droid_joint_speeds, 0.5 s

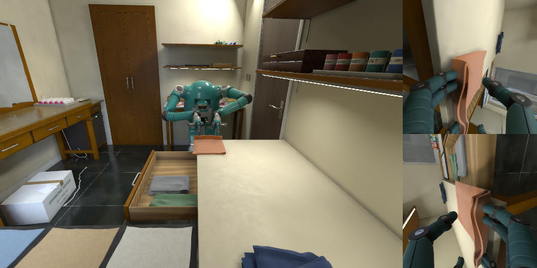R joints 71 34 -52 104 -3 -76 -110, 650 -39 850, 90 7 -43, -43 -1 -90, 45, tips 0 -31 146, 12 30 146, -12 30 146. L joints 102 53 -96 110 8 -70 -71, 650 103 847, 90 -6 -43, 43 -1 90, 45, tips 0 32 145, 12 -30 146, -12 -31 146. Torso joints 398. Base. Camera 1946 -60 1347, -93 3 -36, 3 100 1

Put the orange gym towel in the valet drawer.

[0.13, -0.01, 0.11, -0.11, 0.46, -0.10, -0.17, 0.64, 0.000, 0.000, 0.000, 0.000, 0.000, 0.000, 0.000, 0.000, 0.000, 0.13, 0.03, 0.04, -0.10, 0.53, 0.21, -0.24, 0.64, 0.000, 0.000, 0.000, 0.000, 0.000, 0.000, 0.000, 0.000, 0.000, 0.000, 0.000, 0.000, 0.000]
